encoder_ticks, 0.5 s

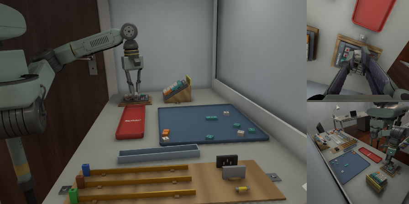R joints -102 107 72 99 70 104 71, 534 360 70, 1 0 -100, -96 -28 -1, 16. Torso joints 503. Base. Camera 561 -579 288, 5 96 -29, 100 -7 -6
883,3262,2866,3180,2844,3231,2858,16,503,0,0,2048

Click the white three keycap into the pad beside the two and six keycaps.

840,3253,2875,3169,2860,3229,3148,0,503,0,0,2048
